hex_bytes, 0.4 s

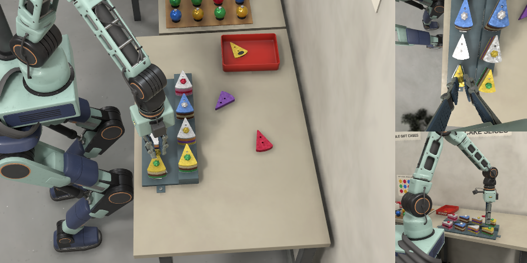R -132 1267 832, 0 100 1, 92 0 40, 15. Base. Camera 1365, -1 82 57, 100 2 0

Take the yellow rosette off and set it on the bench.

4106DE86A8077F4800FF3800800800
